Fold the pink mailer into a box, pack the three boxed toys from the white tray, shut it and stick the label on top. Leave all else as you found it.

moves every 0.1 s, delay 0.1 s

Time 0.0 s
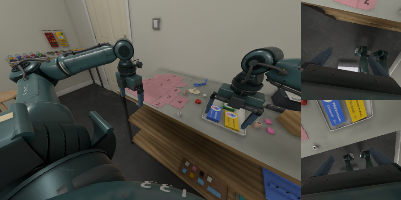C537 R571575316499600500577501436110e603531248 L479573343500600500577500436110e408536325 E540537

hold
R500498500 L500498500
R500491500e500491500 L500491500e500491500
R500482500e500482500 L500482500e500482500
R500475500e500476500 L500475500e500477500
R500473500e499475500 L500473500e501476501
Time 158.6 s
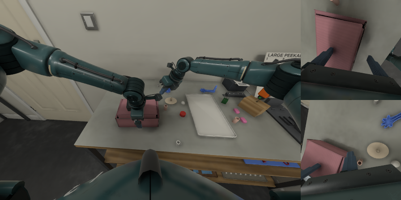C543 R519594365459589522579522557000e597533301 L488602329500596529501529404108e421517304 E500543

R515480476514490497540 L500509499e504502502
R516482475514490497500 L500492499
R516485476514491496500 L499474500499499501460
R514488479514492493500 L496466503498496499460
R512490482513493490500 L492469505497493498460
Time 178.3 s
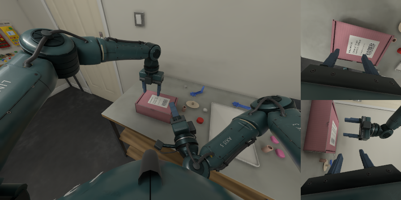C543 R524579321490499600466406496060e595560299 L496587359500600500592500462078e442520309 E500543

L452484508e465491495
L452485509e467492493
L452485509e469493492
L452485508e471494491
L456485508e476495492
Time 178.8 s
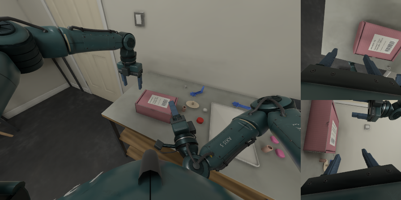C543 R524579321490499600466406496066e595560299 L470579363500600500592499462080e425516305 E500543

L472491505
L489497502
hold
hold
hold
hold
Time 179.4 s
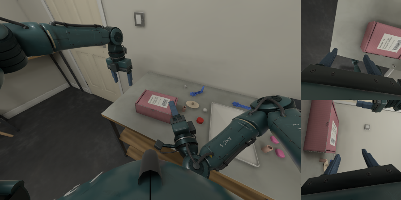C543 R524579321490499600466406496066e595560299 L463577365500600500592500462080e421515303 E500543

R500500499
R499500498
hold
hold
hold
hold
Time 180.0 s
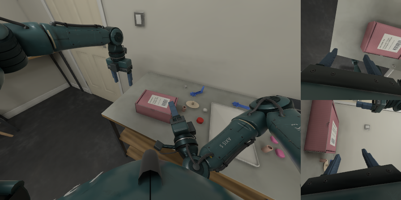C543 R524579321490499600466406496066e595560300 L463577365500600500592500462080e421515303 E500543

hold
hold
hold
hold
hold
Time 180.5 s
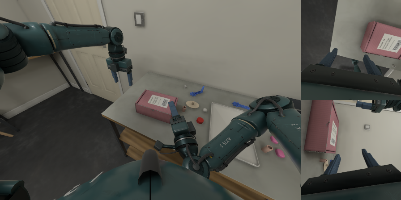C543 R524579321490499600466406496066e595560300 L463577364500600500592500462080e421515303 E500543

done
